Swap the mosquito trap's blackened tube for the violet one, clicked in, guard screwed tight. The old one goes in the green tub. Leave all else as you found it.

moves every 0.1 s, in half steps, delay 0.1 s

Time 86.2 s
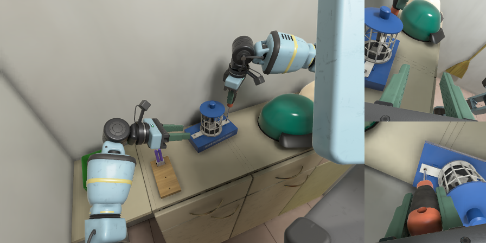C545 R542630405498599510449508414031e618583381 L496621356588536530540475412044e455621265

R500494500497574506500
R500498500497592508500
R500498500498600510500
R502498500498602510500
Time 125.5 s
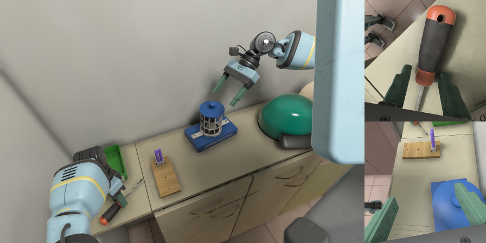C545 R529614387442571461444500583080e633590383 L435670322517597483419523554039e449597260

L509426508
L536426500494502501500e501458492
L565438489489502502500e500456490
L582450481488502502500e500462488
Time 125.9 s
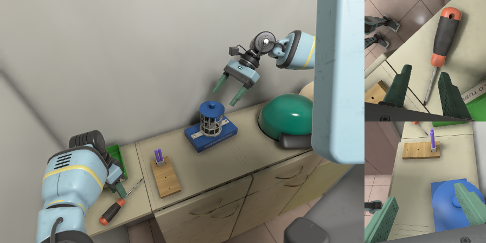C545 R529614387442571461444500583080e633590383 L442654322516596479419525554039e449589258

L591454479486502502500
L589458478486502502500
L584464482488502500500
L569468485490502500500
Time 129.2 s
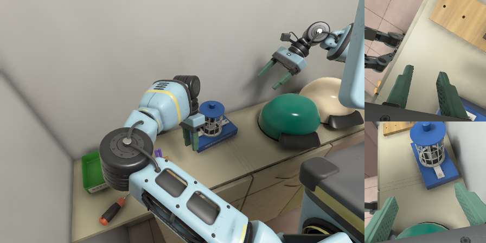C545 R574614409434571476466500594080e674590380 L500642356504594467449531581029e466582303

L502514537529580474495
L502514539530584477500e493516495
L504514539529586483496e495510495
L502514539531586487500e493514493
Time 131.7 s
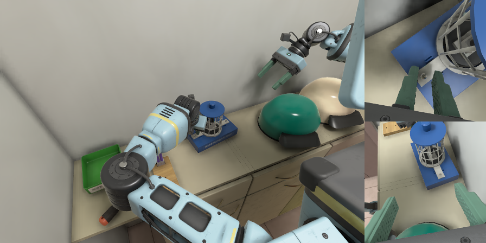C545 R574614409434571476466500594080e674590380 L505660389513593534594500465020e463599301

L500514500
L500510500
hold
hold
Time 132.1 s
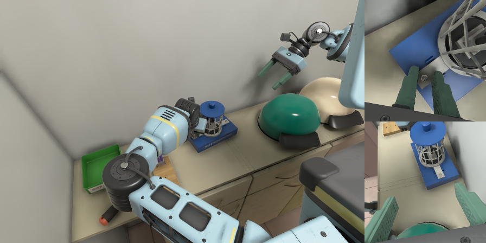C545 R574614409434571476466500594080e674590380 L505663389513593534594499465020e463600301

L500500500502500500495
hold
L500500500500500500495
L500498500500500500495
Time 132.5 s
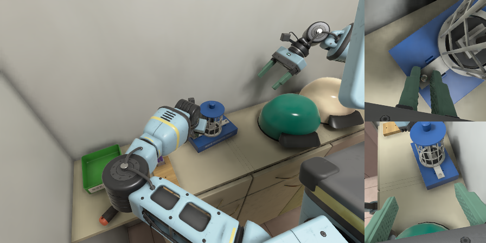C545 R574614409434571476466500594080e674590380 L505663389513593535594500465013e463600301

L500498500500500500496
L500500500500500500497
hold
L500500500500500500497
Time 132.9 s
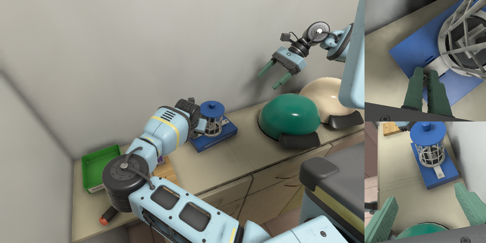C545 R574614409434571476466500594080e674590380 L505663389513593535594500465008e463600301

hold
hold
L500492500
L500480500
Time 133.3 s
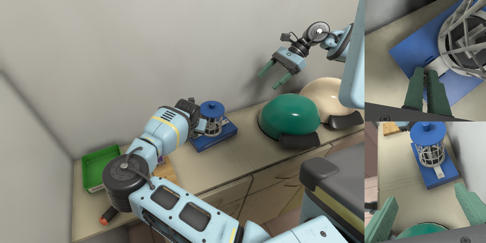C545 R574614409434571476466500594080e674590380 L505662389513593535594500465007e463600301

L499468496500506502500
L494464489497516506500
L488474474493536515500
L481488458492558523500
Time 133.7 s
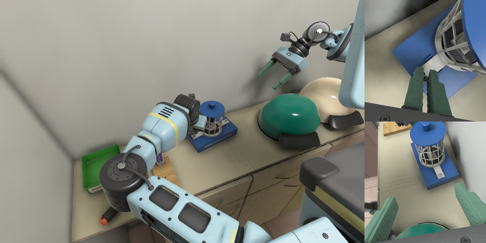C545 R574614409434571476466500594080e674590380 L504657388513593533592501460007e463597300

L477500445489576527500e489484480
L471506440487586526500e488486478
L470508438486590524500e488492478
L470510436485592520500e488496476
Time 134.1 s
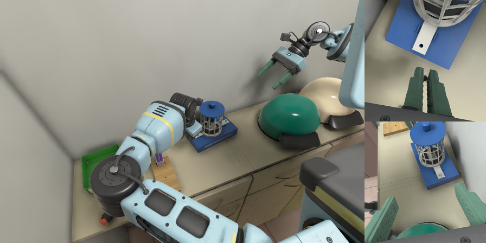C545 R574614409434571476466500594080e674590380 L498656375509598518549512414007e460594295

L472504438485592516500e490496478
L472506437484594513500e491498480
L470510436480594509500e491500480
L470506438481592505500e493498483
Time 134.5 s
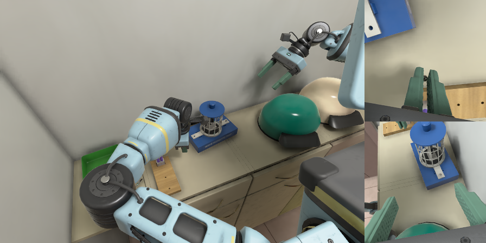C545 R574614409434571476466500594080e674590380 L492657361504600502480502402007e457594289

L470508438480594501500e493500483
L472506438478592496500
L472504438477592492500
L472506438475590490500
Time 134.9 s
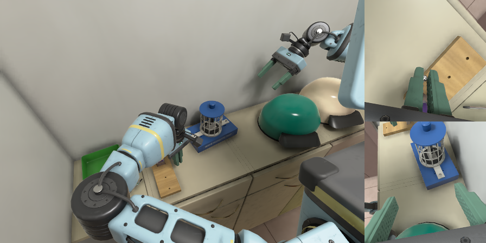C545 R574614409434571476466500594080e674590380 L486659349500599486427491432007e456594286

L473512443478584486500e493504481
L476522449478574484500e495504483
L481532458482560487500
L483538467486548489500
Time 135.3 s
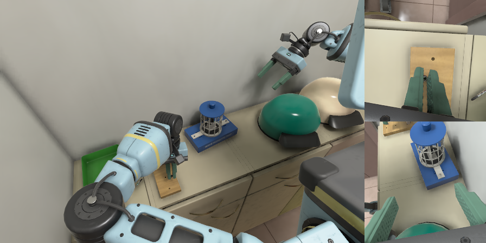C545 R574614409434571476466500594080e674590380 L480662336495595470400494496007e454596281

L490524478489532492500
L494506489495518495500
L497498495498508498500
hold
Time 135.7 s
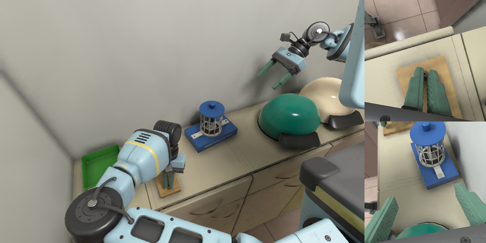C545 R574614409434571476466500594080e674590380 L477667331493593465402500518007e454597280

hold
hold
L502502500498500500500
L502504500498500502500
L500508500
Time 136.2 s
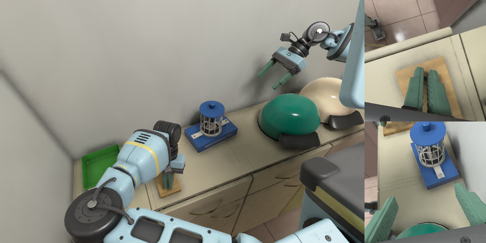C545 R574614409434571476466500594080e674590380 L478667331493593464402500518007e454598281

L500510500
L500510500
L500510500
hold
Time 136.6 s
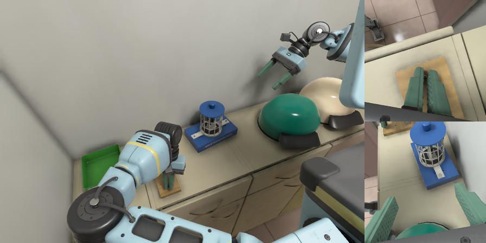C545 R574614409434571476466500594080e674590380 L478669331493593464402499518007e454598281

L498504500
hold
hold
L500500500
